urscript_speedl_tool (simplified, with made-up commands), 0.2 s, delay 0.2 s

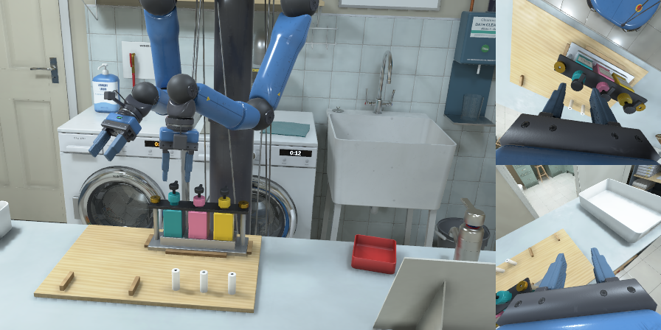R -381 462 1297, -42 57 -70, -86 1 52, 48. L -169 488 1208, -7 99 -15, 98 10 20, 46. Base. Camera 698, 1 35 94, 100 -3 0

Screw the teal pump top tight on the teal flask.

right: speedl(in_tool([-0.002, 0.042, 0.013, -0.06, 0.00, 0.07]), a=5)
right: rq_move(126)
left: speedl(in_tool([0.008, 0.004, 0.071, -0.23, 0.16, -0.05]), a=5)
left: rq_move(130)
set_base([0.000, 0.000, 0.00])
